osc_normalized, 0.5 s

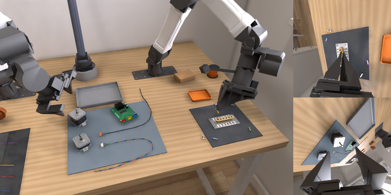R 293 -68 898, -12 58 -81, -81 41 42, 75. L 399 420 857, 33 -32 -89, -86 30 -42, 4. Camera 878 38 1362, -74 20 -64, 26 96 0

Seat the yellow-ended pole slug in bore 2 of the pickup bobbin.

[0.000, 0.000, 0.000, 0.000, 0.000, 0.000, -1.00, 0.069, 0.040, -0.036, -0.161, 0.305, 0.490, 1.00]
